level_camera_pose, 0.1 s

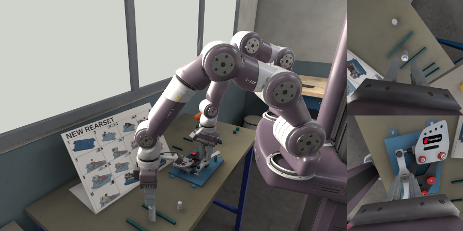R 140 545 827, 0 100 0, -82 0 57, 23. L -71 517 553, 0 100 -1, 1 -1 -100, 33. Base. Camera 623, 0 39 92, 100 0 0
R535636457500600500418500557023 L482629388500600499501499400033 B500500500

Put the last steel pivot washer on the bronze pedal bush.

R535638457500600500418500557000
